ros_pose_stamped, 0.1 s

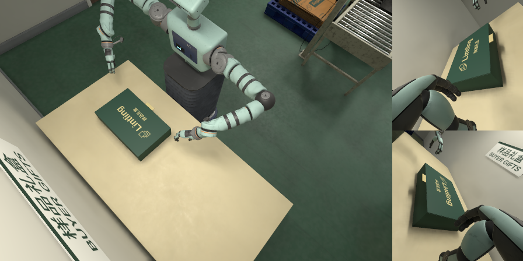R 424 -267 172, 14 16 -98, 66 72 21, 50, tips 12 8 105, 18 70 105, 3 71 105. L 453 338 168, 6 -6 -100, -66 75 -8, 49, tips 13 -8 105, 18 -70 105, 3 -70 105. Base. Camera 782 624 1257, -34 -23 -91, -68 73 7
right_pose: {position: {x: 0.4244, y: -0.2667, z: 0.1718}, orientation: {x: 0.358, y: 0.928, z: 0.099, w: 0.037}}
right_gripper: {position: 0.0501}
right_thumb: {thumb_x: 0.0121, thumb_y: 0.0078, thumb_z: 0.1046}
right_index: {index_x: 0.0177, index_y: 0.0705, index_z: 0.1052}
right_middle: {middle_x: 0.0033, middle_y: 0.0706, middle_z: 0.1051}
left_pose: {position: {x: 0.4527, y: 0.3376, z: 0.1677}, orientation: {x: -0.354, y: 0.934, z: -0.039, w: 0.016}}
left_gripper: {position: 0.0493}
left_thumb: {thumb_x: 0.0125, thumb_y: -0.0083, thumb_z: 0.1046}
left_index: {index_x: 0.0176, index_y: -0.0703, index_z: 0.1055}
left_middle: {middle_x: 0.0032, middle_y: -0.0701, middle_z: 0.1054}
base: {forward: 0.0000, left: 0.0000, turn_left: 0.000}

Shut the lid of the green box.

finished: true
